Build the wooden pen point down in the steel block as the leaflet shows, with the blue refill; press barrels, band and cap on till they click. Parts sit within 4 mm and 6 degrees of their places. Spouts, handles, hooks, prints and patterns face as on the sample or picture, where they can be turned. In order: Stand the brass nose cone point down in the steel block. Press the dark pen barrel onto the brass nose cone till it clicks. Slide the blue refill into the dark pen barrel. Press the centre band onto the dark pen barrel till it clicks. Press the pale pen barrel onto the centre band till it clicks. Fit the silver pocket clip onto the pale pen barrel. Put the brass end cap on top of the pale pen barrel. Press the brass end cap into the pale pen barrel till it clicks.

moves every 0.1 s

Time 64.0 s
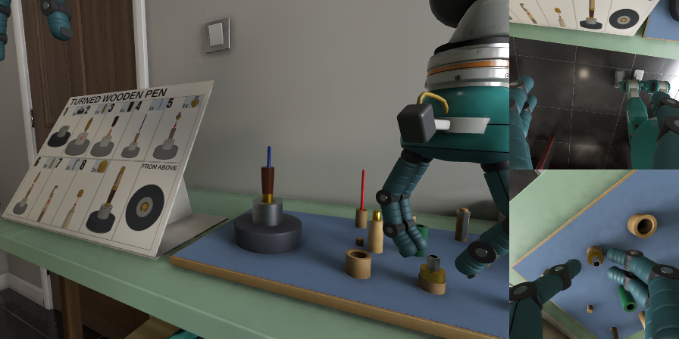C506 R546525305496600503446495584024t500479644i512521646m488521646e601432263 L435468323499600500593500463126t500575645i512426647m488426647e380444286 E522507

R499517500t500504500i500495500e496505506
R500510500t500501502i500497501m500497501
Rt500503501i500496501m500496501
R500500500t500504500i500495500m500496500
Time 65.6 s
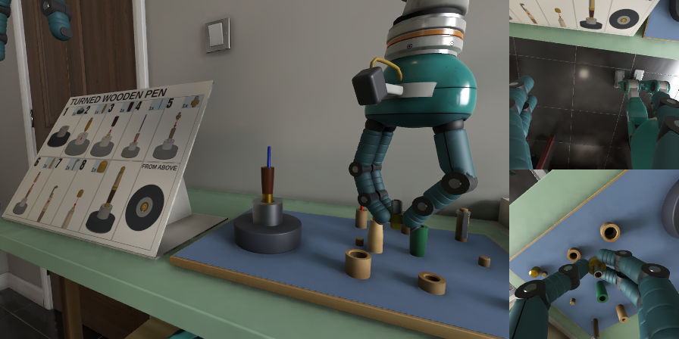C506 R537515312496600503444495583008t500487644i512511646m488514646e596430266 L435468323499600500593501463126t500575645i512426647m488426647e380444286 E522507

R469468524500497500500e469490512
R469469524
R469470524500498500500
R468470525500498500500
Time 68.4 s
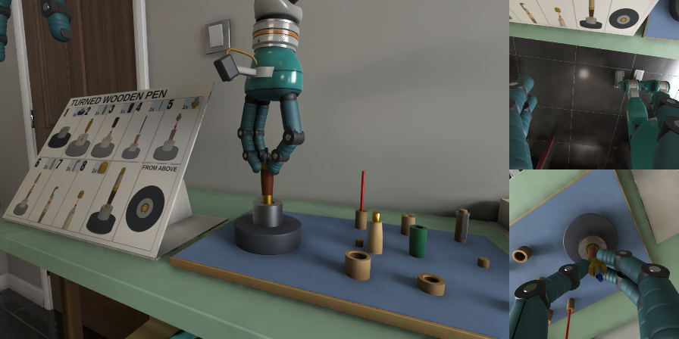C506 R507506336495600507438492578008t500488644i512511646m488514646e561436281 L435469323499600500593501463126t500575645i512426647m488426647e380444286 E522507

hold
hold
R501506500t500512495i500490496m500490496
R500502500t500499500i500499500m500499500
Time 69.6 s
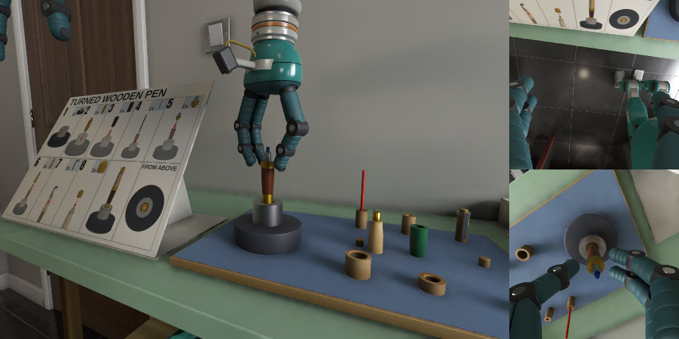C506 R506504336496600506438493578032t500475645i512524647m488524647e561435280 L435469323499600500593500463126t500575645i512426647m488426647e380444286 E522507

R501475500e497487494
R503476499
R512483497
R524492494
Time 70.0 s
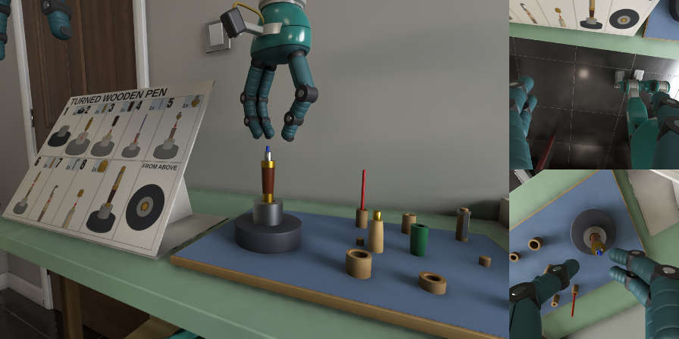C506 R510494335496600506438493578032t500475645i512524646m488524647e562430278 L435468323499600500593500463126t500575645i512426647m488426647e380444286 E522507

R538500491
R547507489499500500500e543495488
R550514488e543498487
R549521488e542504487
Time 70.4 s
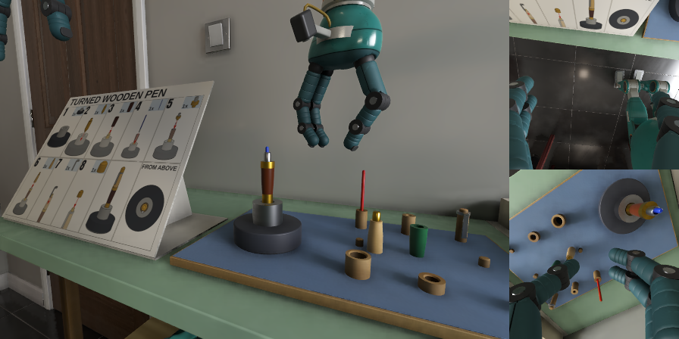C506 R530498330495600505438493578032t500475645i512524646m488524647e580428273 L435469323499600500593500463126t500575645i512426647m488426647e380444286 E522507

R541530490499500500500e534510491
R532537493e525515496
R519534496e514515501
R508527498e505511503
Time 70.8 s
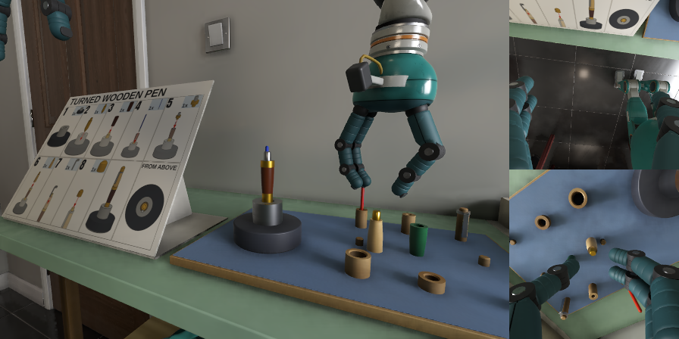C506 R542511327495600504438494578032t500475645i512524646m488524647e592433270 L435468323499600500593500463126t500575645i512426647m488426647e380444286 E522507

R502515499
hold
hold
R499506500t500504500i500496500m500496499
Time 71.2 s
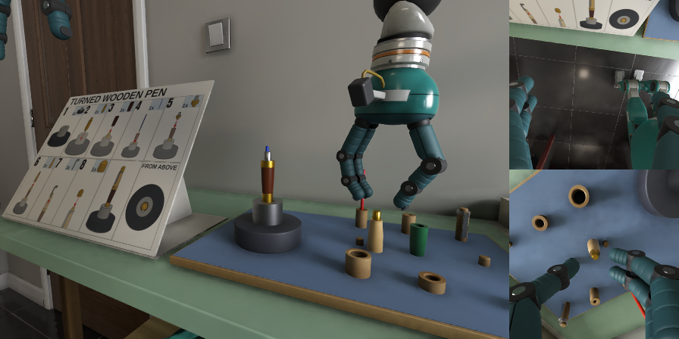C506 R542515327495600504438494578032t500475645i512524646m488524647e592435271 L435468323499600500593500463126t500575645i512426647m488426647e380444286 E522507

R499514500t500506499i500496499m500494499
R500518499t500502500i500497500m500497500
R500517500t500505499i500496499m500495499
R500517500t500512496i500490497m500490497
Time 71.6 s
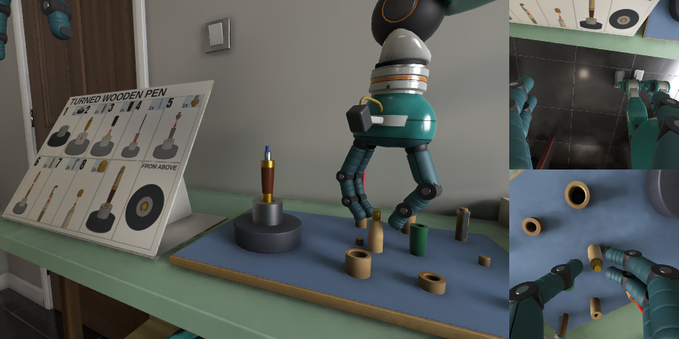C506 R542523327495600504438494578022t500480645i512520646m488519646e592438272 L435468323499600500593500463126t500575645i512426647m488426647e380444286 E522507

R500515500t500503500i500496500m500496500
R500509499t500502501i500498501m500497501
Rt500499503i500500502m500499502
Rt500501502i500498501m500497501
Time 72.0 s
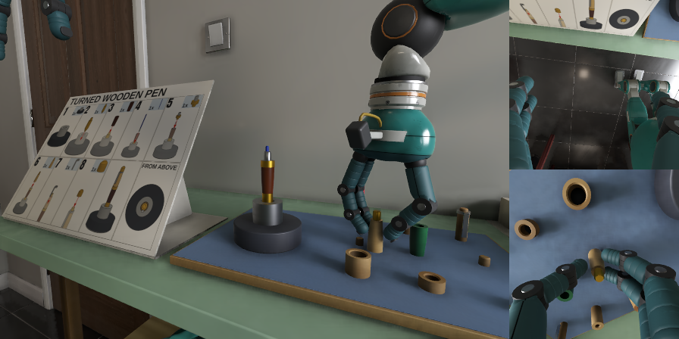C506 R542526327495600504438494578014t500484645i512516646m488515646e592440273 L435468323499600500593500463126t500575645i512426647m488426647e380444286 E522507

Rt500504500i500496500m500495500
Rt500505500i500495500m500495500
Rt500505500i500495500m500494500
Rt500499500i500495500m500500499
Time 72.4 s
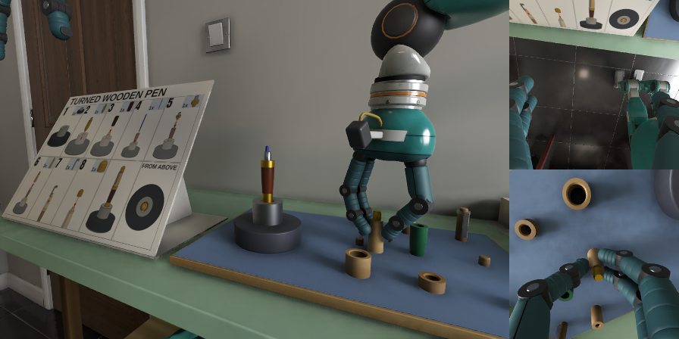C506 R542526327495600504438494578008t500487646i512512647m488511648e592440273 L435468323499600500593500463126t500575645i512426647m488426647e380444286 E522507

Rt500509495i500494497m500492496
R500499501t500519490i500487494m500485493
R499492501t500524487i500485492m500483492e496492499
R496483501t500518491i500489494m500486494e495490499
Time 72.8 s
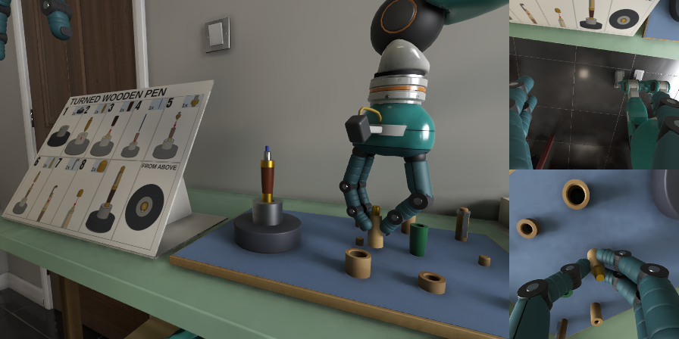C506 R542523327495600504438494578004t500489644i512511646m488510646e592439273 L435468323499600500593500463126t500575645i512426647m488426647e380444286 E522507

R488474503t500517492i500488494e490489501
R480469505500499500500
R473465507t500516492i500488495
R469462508500499500500
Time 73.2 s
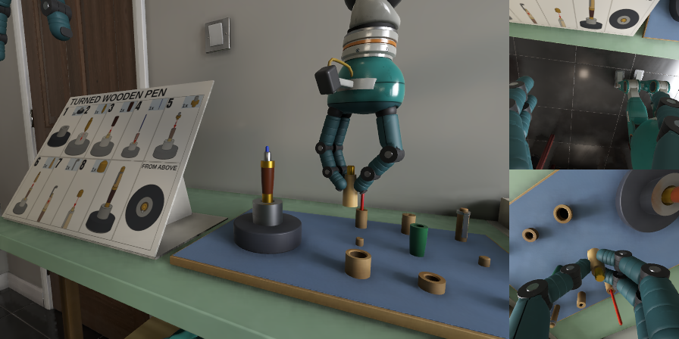C506 R534511329495600504437494577004t500489644i512511646m488510646e586434274 L435468323499600500593501463126t500575645i512426647m488426647e380444286 E522507

R466461509500498500500e470487505
R466463509e466487505
R465464509500499500500
R465465509500499500500
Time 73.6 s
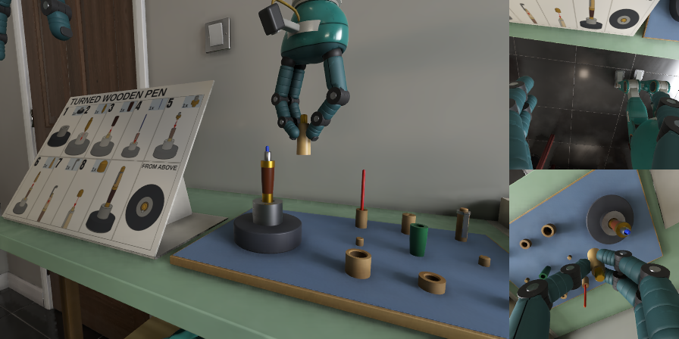C506 R517493334495600504435494576004t500489644i512511646m488510646e572429276 L435468323499600500593501463126t500575645i512426647m488426647e380444286 E522507

R469472509500499500500
R474480507
R483493505
R491504503501499500500
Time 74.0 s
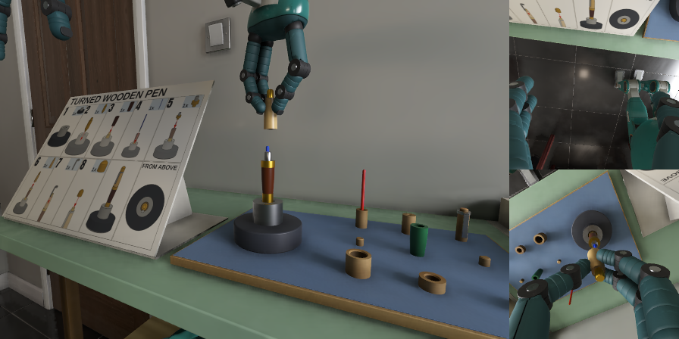C506 R508486336495600504435494575004t500489644i512511646m488510646e559429277 L435468323499600500593501463126t500575645i512426647m488426647e380444286 E522507

hold
R499502500
hold
hold
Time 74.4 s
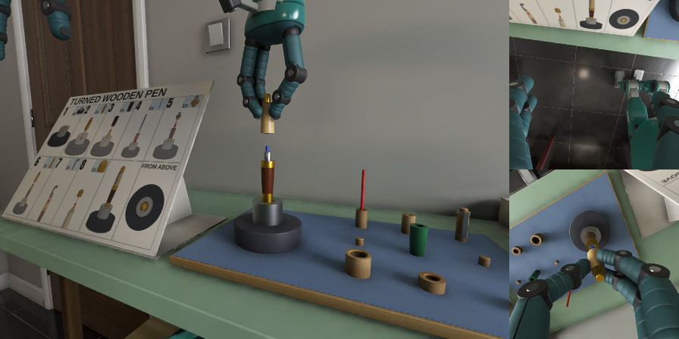C506 R507487337495600505434494575004t500489644i512511646m488510646e559430278 L435468323499600500593500463126t500575645i512426647m488426647e380444286 E522507

R500506499502500500500
R501512498503500501500e508497499
R501514499
R500512500
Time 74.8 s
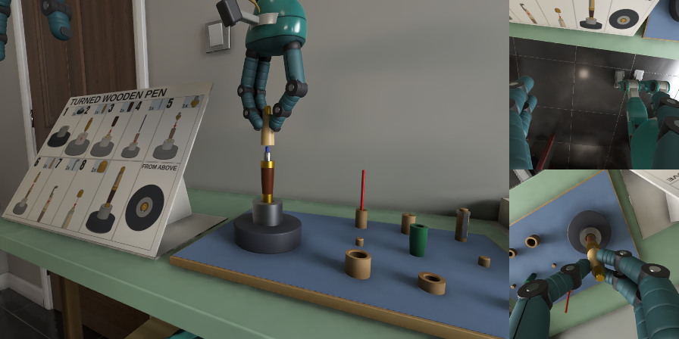C506 R507491336495600507434491575004t500489644i512511646m488510646e561429278 L435468323499600500593500463126t500575645i512426647m488426647e380444286 E522507

R500511500
R500510500
R501509500501500500500
R500510500
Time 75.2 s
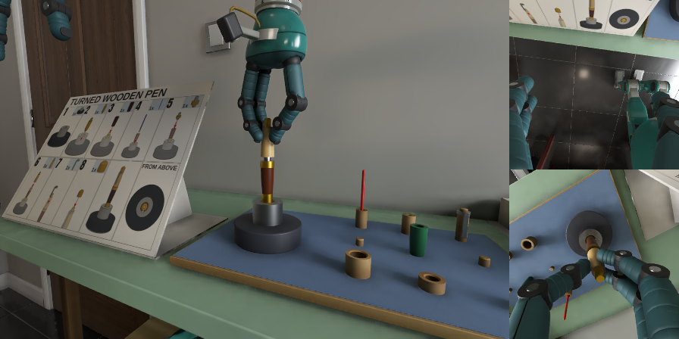C506 R507496336494600508434490574004t500489644i512511646m488510646e562431278 L435468323499600500593500463126t500575645i512426647m488426647e380444286 E522507

R500511500501500501500t500518491i500486494m500485493
R501512499501500502500t500521489i500484492m500483492
R501510500501500501500t500523488i500482492m500481491
Rt500522488
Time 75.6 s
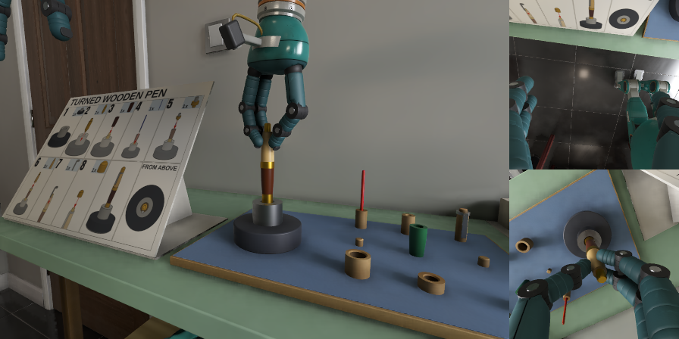C506 R507498336492599511434487574003t500490644i512511645m488510646e564431278 L435468323499600500593501463126t500575645i512426647m488426647e380444286 E522507

Ri500482492
hold
Rt500516492i500486494m500485493
R500505500t500506498i500495498m500495498
R500502500t500499500i500501500m500501500
